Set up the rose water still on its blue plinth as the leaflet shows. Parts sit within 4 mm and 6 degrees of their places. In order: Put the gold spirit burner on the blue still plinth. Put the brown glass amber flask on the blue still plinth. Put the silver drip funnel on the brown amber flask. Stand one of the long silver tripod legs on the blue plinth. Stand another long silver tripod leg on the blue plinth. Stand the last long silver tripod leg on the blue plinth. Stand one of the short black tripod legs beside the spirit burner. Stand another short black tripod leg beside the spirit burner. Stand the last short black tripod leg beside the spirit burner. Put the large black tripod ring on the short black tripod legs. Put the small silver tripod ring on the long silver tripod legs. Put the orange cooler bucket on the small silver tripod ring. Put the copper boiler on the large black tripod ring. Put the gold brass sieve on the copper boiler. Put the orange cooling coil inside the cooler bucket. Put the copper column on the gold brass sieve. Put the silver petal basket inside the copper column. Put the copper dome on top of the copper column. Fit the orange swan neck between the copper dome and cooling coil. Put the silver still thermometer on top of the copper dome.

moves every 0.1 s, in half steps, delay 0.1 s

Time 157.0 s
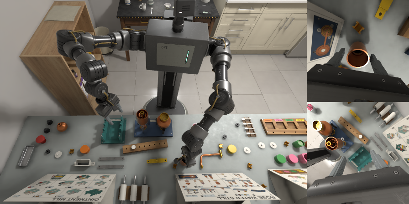C557 R455689349523596487452500412073e404620410 L554761313500600500476500597076e586664358

L500500500500500502460
L500500500500500500460
L500500500500500500460
L500500500500500500460
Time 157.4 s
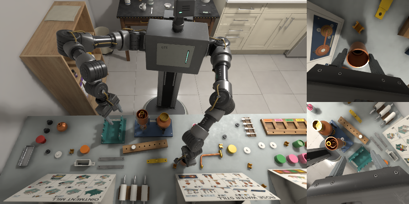C557 R455689349523596487452500412073e404620410 L554762313500600500476500597058e586664358

L500500500500500500490
L500500500500500500490
L500500500500500500490
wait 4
L500478502
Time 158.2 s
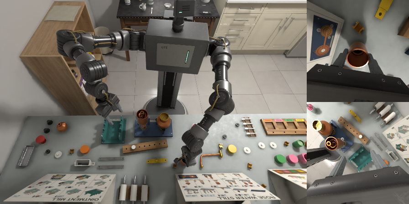C557 R455689349523596487452500412073e404620410 L554762313500600500476500597057e586664358

L497454508500502500500
L487432525500504500500
L476420545500506500500
L466418560500506500500
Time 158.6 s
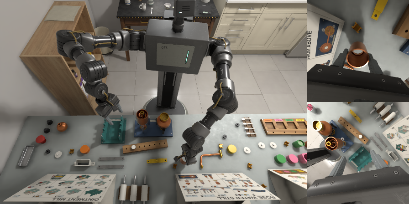C557 R455689349523596487452500412073e404620410 L553754315500600500478500597057e589658358

L461424568502508500500
L459432573502508500500e509444505
L458432575502508500500e499442508
L458434577502506500500
